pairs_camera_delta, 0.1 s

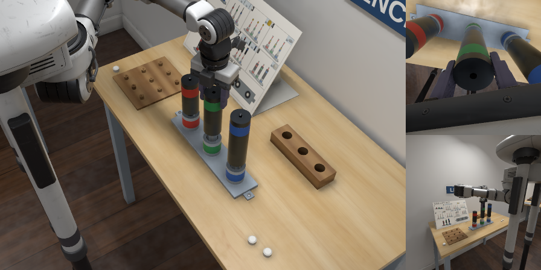R 27 -93 1221, -1 66 75, 84 41 -35, 50. Base. Camera 1074, 0 -66 -75

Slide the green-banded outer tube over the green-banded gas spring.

position x=+0 y=+1 z=+1 grip=-10 | base forward=+0 left=+0 turn_left=+0.0
